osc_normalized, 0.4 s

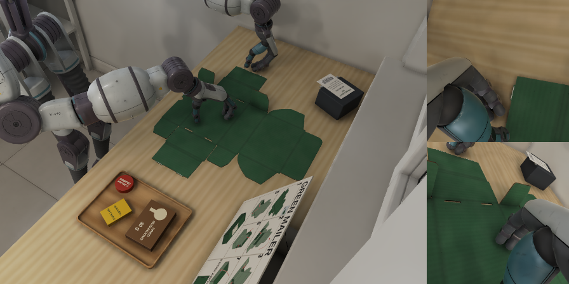R 627 53 22, 3 -2 -100, 77 63 1, 82, tips 20 5 153, 29 107 154, 6 108 154. L 667 367 28, -47 -25 -85, -65 -55 53, 19, tips 21 -38 153, 29 -77 154, 6 -79 155. Base. Camera 945 -739 928, -23 59 -78, 92 39 2

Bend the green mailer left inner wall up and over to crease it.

[0.000, 0.000, 0.000, 0.000, 0.000, 0.000, -0.34, 0.000, 0.000, 0.000, 0.000, 0.000, 0.000, 0.000, 0.000, 0.000, -0.024, -0.073, 0.036, 0.000, 0.000, 0.000, 0.62, 0.000, 0.000, 0.000, 0.003, -0.006, 0.003, 0.000, 0.000, 0.000, 0.000, 0.000, 0.000]
